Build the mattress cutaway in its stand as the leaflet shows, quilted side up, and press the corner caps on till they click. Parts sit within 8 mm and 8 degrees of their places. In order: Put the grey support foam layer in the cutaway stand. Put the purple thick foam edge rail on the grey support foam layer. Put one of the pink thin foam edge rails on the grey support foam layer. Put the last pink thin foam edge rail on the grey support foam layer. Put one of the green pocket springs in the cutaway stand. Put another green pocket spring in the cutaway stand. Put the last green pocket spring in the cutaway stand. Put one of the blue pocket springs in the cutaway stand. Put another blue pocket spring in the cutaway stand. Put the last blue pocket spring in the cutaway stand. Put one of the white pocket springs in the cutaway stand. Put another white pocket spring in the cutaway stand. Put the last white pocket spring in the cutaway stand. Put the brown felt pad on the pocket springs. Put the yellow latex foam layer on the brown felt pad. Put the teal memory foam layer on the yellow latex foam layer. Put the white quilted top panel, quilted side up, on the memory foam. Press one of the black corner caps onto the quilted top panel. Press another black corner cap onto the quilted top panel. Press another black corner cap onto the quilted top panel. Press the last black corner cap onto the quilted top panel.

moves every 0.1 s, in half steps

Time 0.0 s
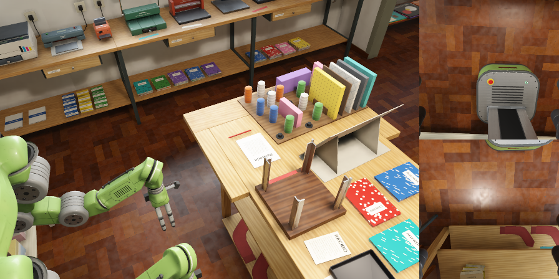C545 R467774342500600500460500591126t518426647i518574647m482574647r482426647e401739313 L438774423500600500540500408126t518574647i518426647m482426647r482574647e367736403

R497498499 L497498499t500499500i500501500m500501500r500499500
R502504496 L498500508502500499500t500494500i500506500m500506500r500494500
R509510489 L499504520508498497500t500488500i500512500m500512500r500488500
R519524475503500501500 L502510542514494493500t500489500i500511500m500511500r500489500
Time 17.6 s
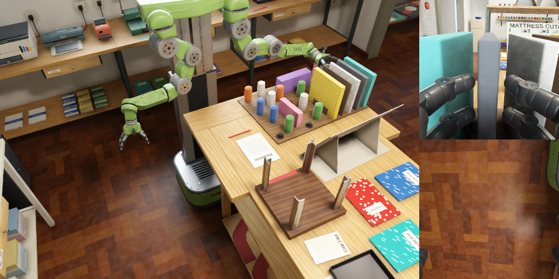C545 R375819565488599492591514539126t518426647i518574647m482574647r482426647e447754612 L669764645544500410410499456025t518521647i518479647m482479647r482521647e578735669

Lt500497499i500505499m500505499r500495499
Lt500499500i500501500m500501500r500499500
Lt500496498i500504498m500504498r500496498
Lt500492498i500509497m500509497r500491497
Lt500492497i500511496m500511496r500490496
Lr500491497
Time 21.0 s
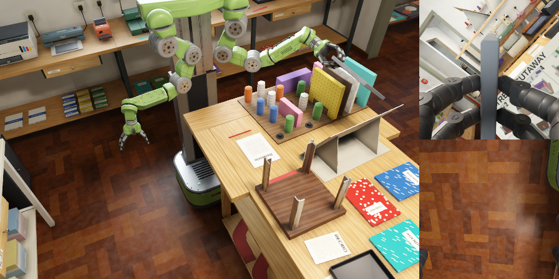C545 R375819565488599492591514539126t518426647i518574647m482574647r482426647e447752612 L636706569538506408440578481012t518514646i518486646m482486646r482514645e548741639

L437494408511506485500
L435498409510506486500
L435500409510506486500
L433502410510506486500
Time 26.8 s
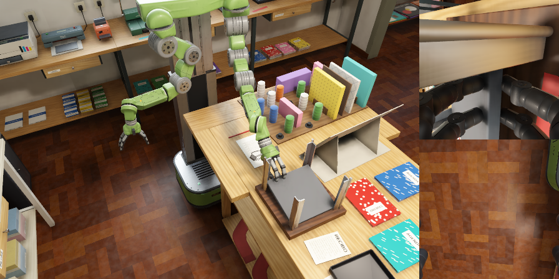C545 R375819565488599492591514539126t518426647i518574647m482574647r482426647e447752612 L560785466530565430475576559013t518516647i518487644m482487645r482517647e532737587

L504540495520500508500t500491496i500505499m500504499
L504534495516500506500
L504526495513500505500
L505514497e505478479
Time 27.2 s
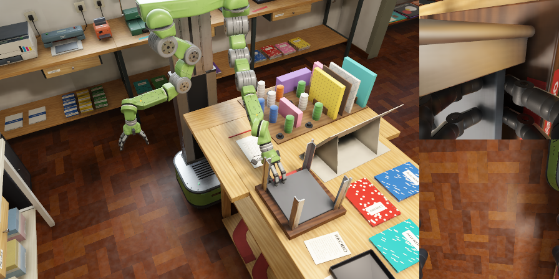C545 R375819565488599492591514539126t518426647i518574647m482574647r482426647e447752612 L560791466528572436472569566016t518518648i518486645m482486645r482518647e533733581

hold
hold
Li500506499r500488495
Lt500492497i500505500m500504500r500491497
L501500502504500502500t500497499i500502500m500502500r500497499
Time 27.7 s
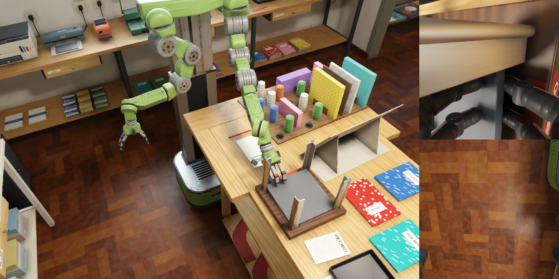C545 R375819565488599492591514539126t518426647i518574647m482574647r482426647e447752612 L560791466528572436472569566016t518518647i518485645m482485646r482518647e533732580

L499498506t500501500i500499500m500499500r500501500
L496496512504500502500t500501500m500499500r500501500
L494494516t500502500i500498500m500498500r500502500
L492494520t500502500i500498500m500498500r500502500
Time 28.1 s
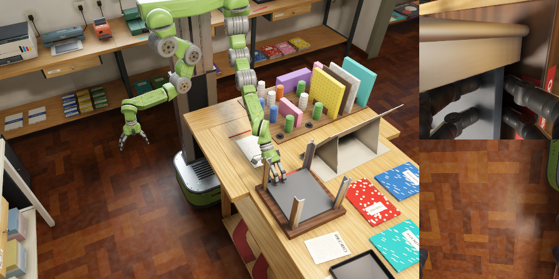C545 R375819564488599492591514539126t518426647i518574647m482574647r482426647e447752612 L560791467527574438471568568021t518520648i518484645m482483646r482520648e533732582

L492494520501500502500t500505499i500495500m500495500r500504499
L495494513t500503499i500494500m500495500r500503499
Li500496501r500502499
L501498502i500498501
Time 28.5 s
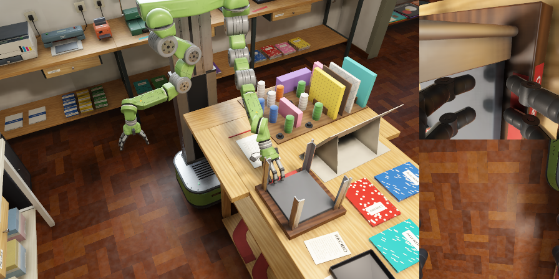C545 R375819565488599492591514539126t518426647i518574647m482574647r482426647e447752612 L558790470526574438471567568030t518524647i518478646m482479646r482523647e532733584

Lt500499500i500499501m500499501
Lt500502499i500496500m500496500r500503500
L498488508t500508500i500491500m500490500r500508500
L494474516t500514500i500486500m500486500r500513500
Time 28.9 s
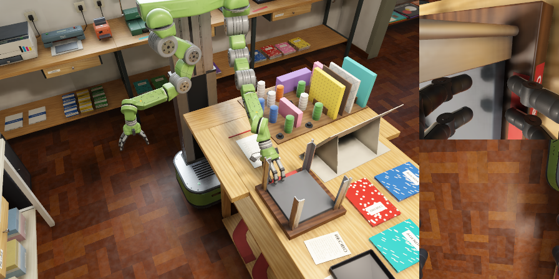C545 R375819565488599492591514539126t518426647i518574647m482574647r482426647e447752612 L559790470526574438471567568033t518525646i518476646m482476646r482525646e532733585

L490452528497500499500t500516500i500483500m500483500r500516500
L488438540t500516500i500483500m500483500r500517500
L494434548503500501500
L504440555508502502500
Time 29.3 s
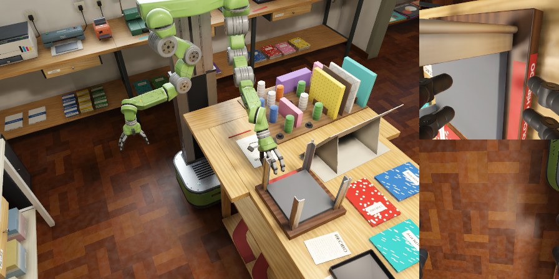C545 R375819565488599492591514539126t518426647i518574647m482574647r482426647e447752612 L556779477526574438471568568075t518546647i518455647m482455647r482545647e531734593

L523452569512504504500r500502500
L539462585515504507500
L550470594516504506500
L555476598516504506500
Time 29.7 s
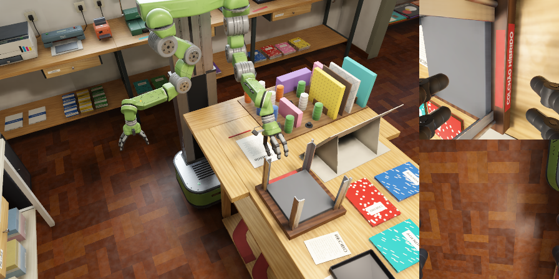C545 R375819565488599492591514539126t518426647i518574647m482574647r482426647e447752612 L563771493522580444471560574079t518547647i518453646m482453646r482547647e533733603

L556480600516504506500
Re500498500 L558484599513504505500e516508545
Re500506500 L558486599513502505500
L557490597515502504500
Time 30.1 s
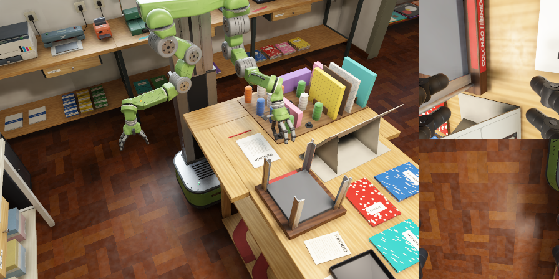C545 R375819565488599492591514539126t518426647i518574647m482574647r482426647e447752612 L574767513517585450471552580079t518547647i518453646m482453646r482547647e536734614

L557490597515502504500
L556492600515502504500
L556492603513502505500
L556494603512502504500
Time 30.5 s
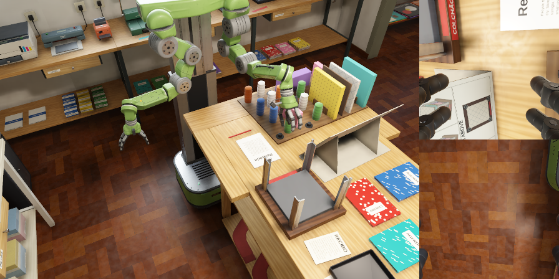C545 R375819565488599492591514539126t518426647i518574647m482574647r482426647e447752612 L585766533514590458471544585079t518547647i518453646m482453646r482547647e537732622

L554498601512502504500
L554500601512502504500
L553500602512502504500
L551502603512502504500
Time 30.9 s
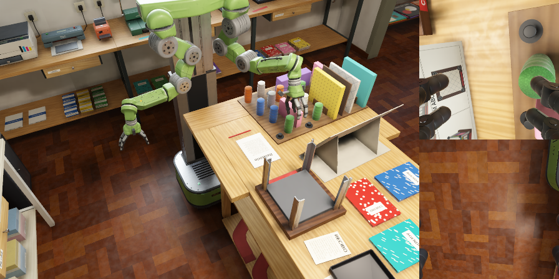C545 R375819565488599492591514539126t518426647i518574647m482574647r482426647e447752612 L596765554511593464472537588079t518547647i518453646m482453646r482547647e539734628

L548502603512502504500
L547504604512502504500
L545504605511502502500
L543504606511500502500
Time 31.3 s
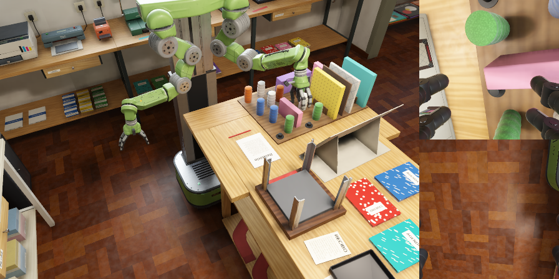C545 R375819565488599492591514539126t518426647i518574647m482574647r482426647e447752612 L605766575508595471473530591079t518547647i518453646m482453646r482547647e540735633

L539504607511500502500
L537504608510500500500
L531504609510500500500
L527504610510498500500
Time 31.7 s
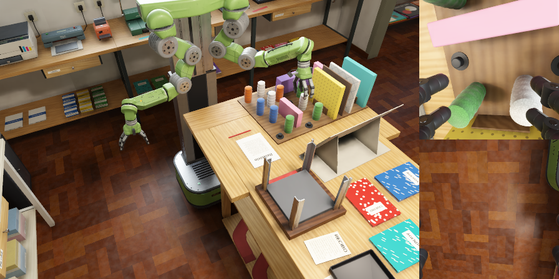C545 R375819565488599492591514539126t518426647i518574647m482574647r482426647e447752612 L612767597507597477473524593079t518547647i518453646m482453646r482547647e541735637

L521504612509498499500
L515502614508498497500
L509502615508496497500
L505500613508494497500
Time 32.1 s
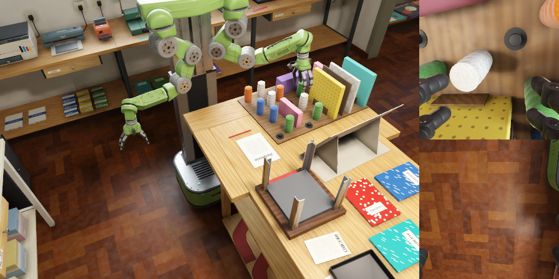C545 R375819565488599492591514539126t518426647i518574647m482574647r482426647e447752612 L616768620509598481472520594079t518547647i518453646m482453646r482547647e540736641

L505500613506494498500
L507500614506492498500
L515502614504492499500
L520502610504490502500
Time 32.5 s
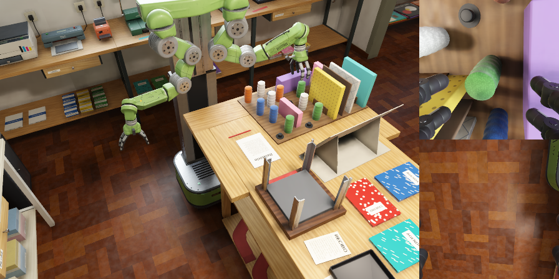C545 R375819565488599492591514539126t518426647i518574647m482574647r482426647e447752612 L617768643511598485467518593079t518547647i518453646m482453646r482547647e540736644

L524504602502490503500
L524506592502488506500
L518506565502490506500
L510504536501492504500
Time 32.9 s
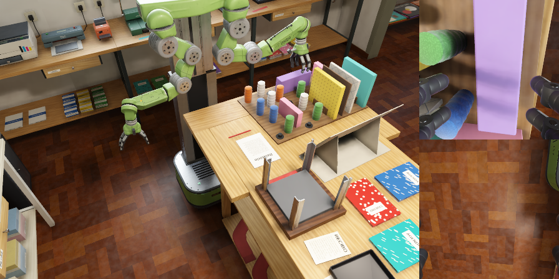C545 R376819565488599492591514539126t518426647i518574647m482574647r482426647e447752612 L622769661507599485460516590079t518547647i518453646m482453646r482547647e548733650

L505502514
L501500504501498502500
hold
hold
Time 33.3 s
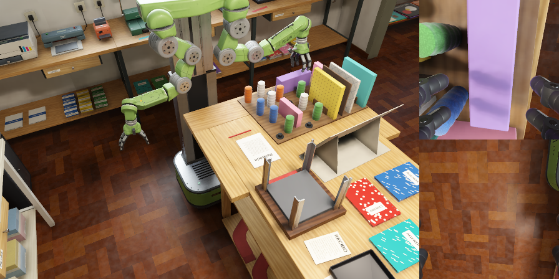C545 R375819565488599492591514539126t518426647i518574647m482574647r482426647e447752612 L623769663506599486458516590079t518547647i518453646m482453646r482547647e549733650

hold
hold
L497500499
L496502498
hold
